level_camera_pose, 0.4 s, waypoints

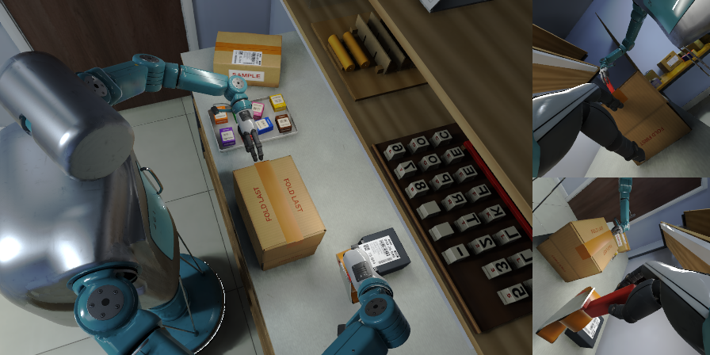R 251 846 241, 34 91 24, -33 -12 94, 17, tips 16 30 124, 22 61 126, 4 62 126. L -4 1016 664, 23 77 -59, -29 63 72, 87, tips 15 5 125, 21 -94 127, 4 -99 126. Base. Camera 1161, 4 87 49, 100 -4 0
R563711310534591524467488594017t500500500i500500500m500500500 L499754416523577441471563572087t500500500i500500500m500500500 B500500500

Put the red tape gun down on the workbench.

R566717309538588527467486593002t502522492i499485494m500493496 L499756416524577440472564571087i500495498
